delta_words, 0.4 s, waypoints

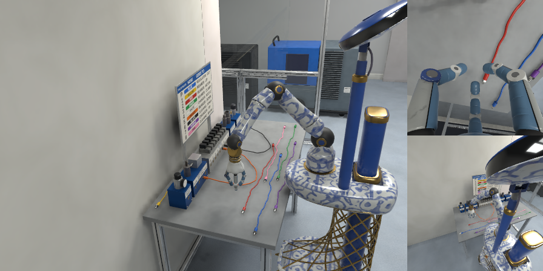R 98 1001 1399, 0 100 0, 83 0 -56, 33, tips 0 -25 147, 21 12 147, -21 13 147. Base. Camera 1928, -3 45 89, 100 7 0

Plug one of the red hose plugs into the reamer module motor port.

R right 21 down 32 near 66 ccw 14 open 1t500501500i500500500m500500500 B500500500
